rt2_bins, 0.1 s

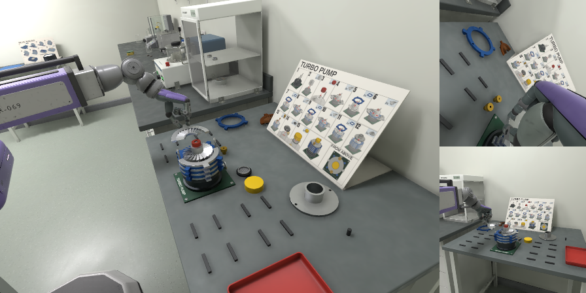R 664 -60 148, -5 -33 -94, 98 -19 1, 0, tips 15 36 120, 16 60 122, 7 33 70, -8 29 64, -17 31 57. Base. Camera 401 -760 516, 41 73 -54, 83 -54 -11

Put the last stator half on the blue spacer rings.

0 128 128 128 128 128 128 255 128 128 128 128 128 128 128 128 128 128 128 128 128 128 128 128 128 128
